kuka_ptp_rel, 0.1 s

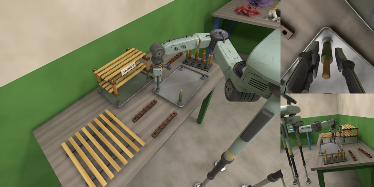R joints 44 97 -86 113 98 -91 20, 664 105 841, -1 0 -100, 76 -65 -1, 31. Torso joints 613. Base. Camera 99 607 1552, 58 -36 -73, -61 -78 -10

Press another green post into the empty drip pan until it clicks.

PTP_REL {A1 0.15, A2 1.67, A3 1.92, A4 -0.78, A5 2.28, A6 -1.23, A7 -0.51}
GRIP(33.7)
SET_torso({t1 -1.9})
